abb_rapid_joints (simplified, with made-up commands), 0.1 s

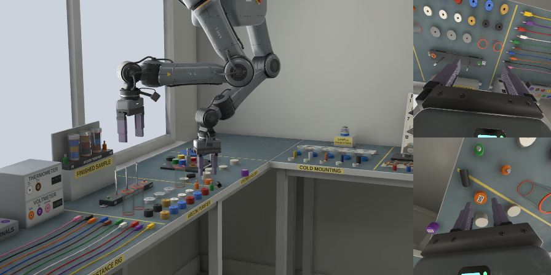R joints -13 18 -66 89 12 -66 105, 103 -33 47, 0 0 -100, 75 66 0, 42. L joints -34 -8 16 130 29 -95 -46, 200 350 247, 0 0 -100, 0 100 0, 94. Torso joints 708. Base. Camera -930 2206 662, 41 -89 -19, -91 -42 -1
T_ROB_R: MoveAbsJ [-13.1,18.5,-66.1,88.9,12.3,-66.4,105.0], v10, fine, tool0;
T_ROB_R: g_MoveTo 42.4;
T_ROB_L: MoveAbsJ [-34.4,-7.7,15.7,129.8,29.0,-95.4,-46.1], v10, fine, tool0;
T_ROB_L: g_MoveTo 94.0;
Set_torso [708.2];
Set_base [0.0,0.0,0.0];

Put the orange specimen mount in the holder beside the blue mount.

T_ROB_R: MoveAbsJ [-13.3,17.5,-66.7,87.5,13.3,-65.9,105.5], v100, fine, tool0;
T_ROB_L: MoveAbsJ [-34.4,-7.8,15.7,129.8,29.0,-95.4,-46.1], v10, fine, tool0;
Set_base [-0.2,-0.1,0.0];
